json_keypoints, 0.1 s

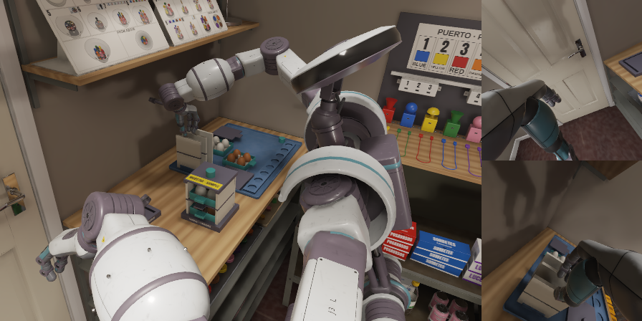R 719 -491 216, -1 -11 -99, -17 -98 11, 22, tips 22 37 154, 29 79 155, 6 79 155. L 547 417 304, 1 0 -100, -100 -1 -1, 119, tips 22 14 152, 30 -130 154, 6 -130 154. Base. Camera 99 837 931, 23 -83 -51, -95 -29 5
{"right": {"points": [720.5, -477.8, 335.4, 722.5, -470.8, 213.8, 715.4, -511.7, 218.5], "thumb": [21.8, 36.9, 153.6], "index": [29.5, 79.1, 154.9], "middle": [5.9, 79.0, 154.8]}, "left": {"points": [545.6, 417.1, 424.4, 477.4, 416.9, 303.7, 616.4, 417.7, 305.2], "thumb": [21.5, 13.6, 151.9], "index": [29.9, -129.6, 153.6], "middle": [5.8, -130.2, 154.5]}, "base": [0.0, 0.0, 0.000]}

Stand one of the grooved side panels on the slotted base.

{"right": {"points": [720.2, -477.9, 314.5, 721.4, -471.4, 192.9, 714.3, -512.2, 197.8], "thumb": [21.7, 36.9, 153.6], "index": [29.5, 79.0, 154.9], "middle": [6.0, 79.0, 154.9]}, "left": {"points": [545.9, 417.0, 424.3, 477.7, 416.8, 303.6, 616.6, 417.7, 305.0]}, "base": [-0.1, 0.1, 0.000]}
